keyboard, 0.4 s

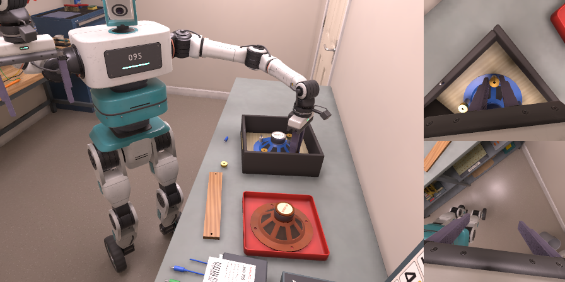R -438 356 700, 0 100 0, -82 0 -58, 128. L 330 663 930, 0 100 0, -60 0 -80, 28. Base. Camera 717, 1 55 83, 100 -2 0

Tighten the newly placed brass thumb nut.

L> f1 s1 q39 z7
